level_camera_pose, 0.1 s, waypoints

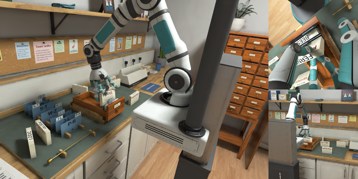R -141 423 911, 28 96 -5, -83 27 48, 15, tips 0 -17 146, 89 -29 145, 9 13 145, -8 13 146, -95 -30 143. Base. Camera 1410, 4 39 92, 99 -10 0
R465606478528596495417527548015t500500500i500500500m500500500r500500500l500500500 B500500500

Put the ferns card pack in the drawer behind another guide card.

R465608478528596495416527548001t500529479m498477487r502474484l495499496 B499500500
